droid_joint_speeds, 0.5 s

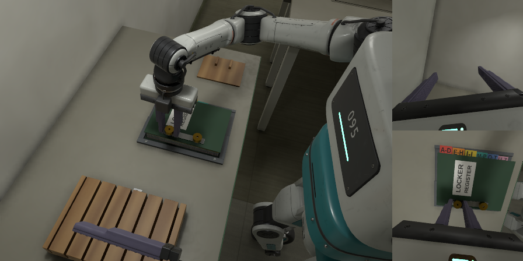R joints 67 32 -65 96 -109 104 158, 476 -155 60, 0 0 -100, -98 18 0, 32. L joints 4 23 12 142 -152 58 33, 523 277 297, 99 -16 -4, -12 -89 44, 128. Torso joints 378. Base. Camera 379 325 735, 3 -59 -81, -99 -14 6

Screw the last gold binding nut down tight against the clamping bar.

[0.13, 0.04, -0.17, 0.00, 0.11, -0.11, -2.02, 0.75, 0.00, 0.00, 0.00, 0.00, 0.00, 0.00, 0.00, 0.00, 0.000, 0.000, 0.000, 0.000]
